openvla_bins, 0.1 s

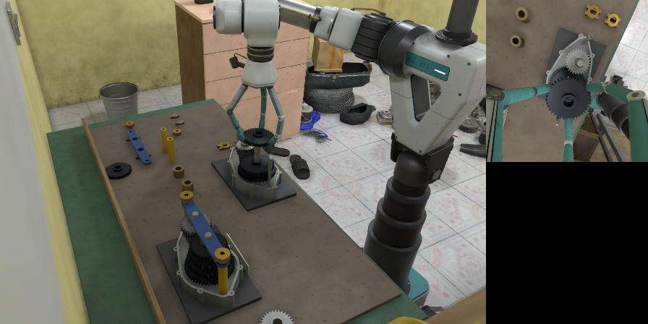R 36 -67 1042, -1 82 57, 96 -16 25, 70, tips 0 -38 198, 36 24 199, -36 24 199. Base. Camera 1563, 1 -82 -57

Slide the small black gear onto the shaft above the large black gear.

127 131 130 128 125 126 81 128 128 128 128 128 128 128 128 128 128 128 128
